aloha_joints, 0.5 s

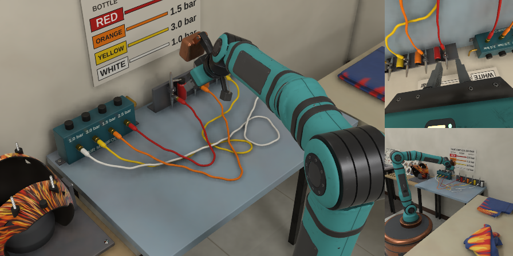R joints 25 -11 116 27 39 -41, 639 -195 169, 67 1 -75, -2 100 -1, 32. Camera -301 602 992, 60 -50 -62, -65 -76 -1
[0.430, -0.194, 2.021, 0.466, 0.689, -0.722, 0.30]

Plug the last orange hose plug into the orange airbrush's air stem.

[0.427, -0.200, 2.024, 0.468, 0.693, -0.721, 0.30]
